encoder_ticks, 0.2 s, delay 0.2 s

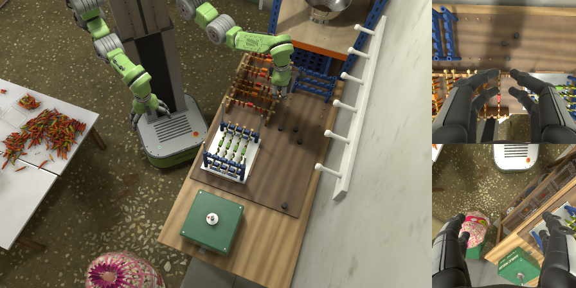R joints -11 -30 90 58 105 164 26, 441 -127 255, 0 0 -100, 0 100 0, 126, tips 18 -74 147, 18 74 147, -18 74 147, -18 -74 147. L joints 24 -1 68 50 125 136 -121, 534 417 258, 14 14 -98, 71 -70 0, 17, tips 18 17 146, 18 -16 146, -18 -17 147, -18 17 147. Torso joints 808. Base. Camera 1180 -143 1373, -42 17 -89, 38 92 -1
1922,1707,3071,2710,3247,3918,2349,126,18,-74,147,18,74,147,-18,74,147,-18,-74,147,2318,2041,2823,2621,3466,3594,674,17,18,17,146,18,-16,146,-18,-17,147,-18,17,147,808,0,0,2048

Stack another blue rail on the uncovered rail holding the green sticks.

1922,1707,3072,2709,3246,3918,2349,126,18,-74,147,18,74,147,-18,74,147,-18,-74,147,2462,2112,2702,2599,3583,3456,633,17,18,16,146,18,-17,146,-18,-17,147,-18,17,147,808,0,0,2048
